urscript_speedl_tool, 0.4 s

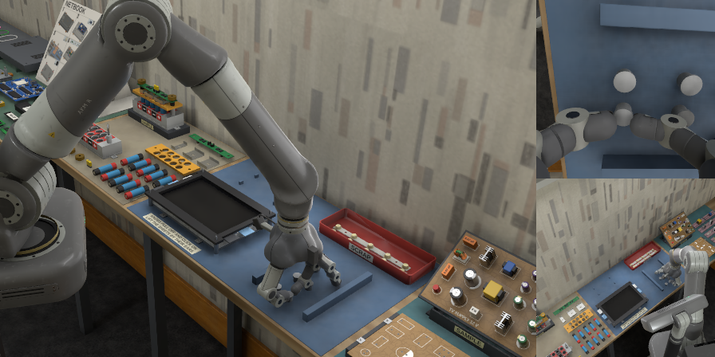R 76 884 1052, 3 100 3, 74 -4 68, 11, tips 0 -20 158, 30 104 172, 0 14 160, -30 104 172. Base. Camera 899, 2 50 86, 100 -3 0

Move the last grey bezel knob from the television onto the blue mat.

speedl(in_tool([0.000, 0.000, 0.000, 0.00, 0.00, 0.00]), a=5)
rq_move(222)
set_thumb([0.000, -0.016, 0.002])
set_index([0.000, 0.000, 0.000])
set_middle([0.000, 0.016, 0.003])
set_ring([0.000, 0.000, 0.000])
set_base([0.000, 0.000, 0.000])
